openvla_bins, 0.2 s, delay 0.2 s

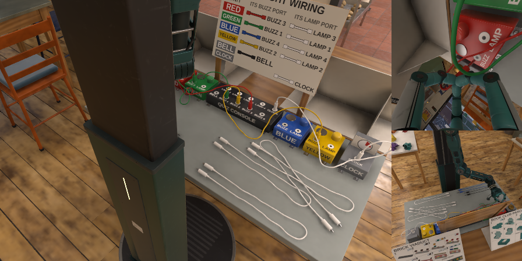R -99 -322 1264, -2 -1 100, -86 51 -1, 0, tips 0 -10 137, 5 3 134, -9 5 137. Base. Camera 781, 1 -71 -70

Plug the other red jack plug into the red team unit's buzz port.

128 131 131 128 128 128 0 128 128 128 128 128 128 128 128 128 128 128 128
